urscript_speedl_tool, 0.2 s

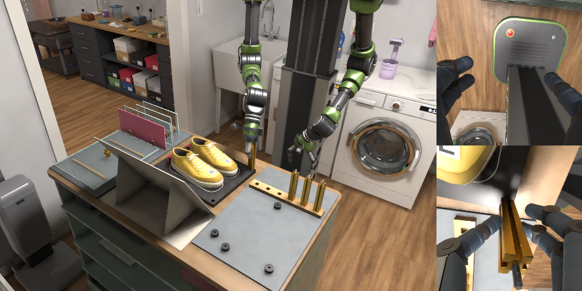R 135 787 1132, 4 100 6, 34 -7 94, 21, tips 0 -17 145, 12 27 146, -12 15 146. L 382 921 1240, 0 100 0, -81 0 59, 83, tips 0 51 145, 12 -49 147, -12 -50 146. Base. Camera 1748, 0 55 83, 100 0 0

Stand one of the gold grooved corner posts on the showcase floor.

speedl(in_tool([-0.002, -0.002, 0.023, 0.00, 0.00, 0.00]), a=5) # right
rq_move(243) # right
set_thumb([0.000, 0.000, 0.000]) # right
set_index([0.000, 0.000, 0.000]) # right
set_middle([0.000, 0.000, 0.000]) # right
speedl(in_tool([0.000, 0.000, 0.000, 0.00, 0.00, 0.00]), a=5) # left
rq_move(86) # left
set_thumb([0.000, 0.000, 0.000]) # left
set_index([0.000, 0.000, 0.000]) # left
set_middle([0.000, 0.000, 0.000]) # left
set_base([0.000, 0.000, 0.00])
